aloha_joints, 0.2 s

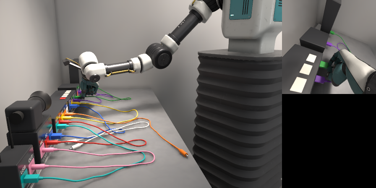R joints 33 20 51 -19 -90 124, 482 -532 817, 24 -11 -96, -63 -77 -7, 0, tips 15 41 105, 19 55 107, 7 44 67, -10 42 59, -22 41 52. Torso joints 384. Base. Camera 886 486 1132, -57 -78 -26, -80 60 0
[0.584, 0.346, 0.884, -0.333, -1.564, 2.169, 0.00, 0.015, 0.041, 0.105, 0.019, 0.055, 0.107, 0.007, 0.044, 0.067, -0.010, 0.042, 0.059, -0.022, 0.041, 0.052, 0.384, 0.000, 0.000, 0.000]

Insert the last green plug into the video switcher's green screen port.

[0.584, 0.347, 0.895, -0.334, -1.571, 2.163, 0.09, 0.018, 0.029, 0.108, 0.017, 0.064, 0.108, 0.007, 0.044, 0.073, -0.010, 0.040, 0.063, -0.021, 0.039, 0.059, 0.384, 0.000, 0.000, 0.000]
